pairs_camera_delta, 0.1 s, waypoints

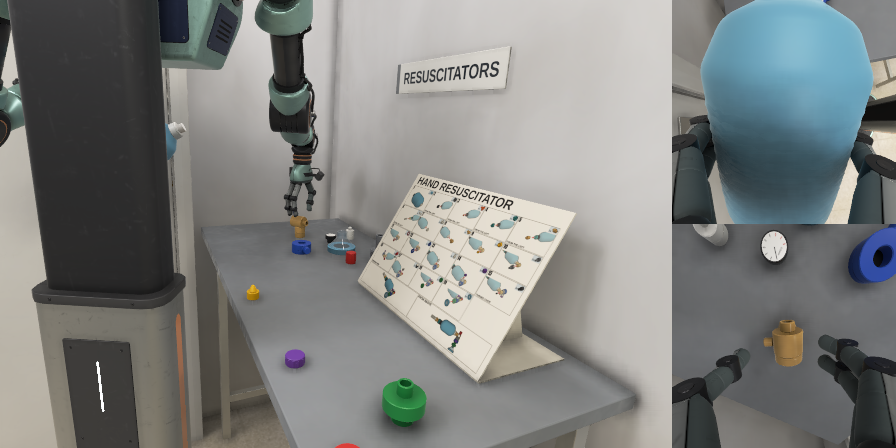R -113 -49 1359, -4 97 26, -53 20 -83, 72, tips 0 -45 145, 12 44 147, -12 44 147. L -544 -212 1142, 36 84 40, 19 36 -92, 117, tips 0 67 146, 12 -67 147, -12 -67 147. Base. Camera 396, 4 -97 -25

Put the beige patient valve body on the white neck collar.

R: position x=-1 y=+27 z=+8 rotation rx=+0.2 ry=+0.8 rz=+0.5 grip=+1 thumb thumb_x=+0 thumb_y=+0 thumb_z=+0 index index_x=+0 index_y=+0 index_z=+0 middle middle_x=+0 middle_y=+0 middle_z=+0 | L: position x=+0 y=-1 z=+0 rotation rx=+0.0 ry=-0.1 rz=+0.2 grip=-15 thumb thumb_x=+0 thumb_y=-49 thumb_z=+0 index index_x=+0 index_y=+42 index_z=+2 middle middle_x=+0 middle_y=+42 middle_z=+2 | base forward=-1 left=+0 turn_left=+0.0
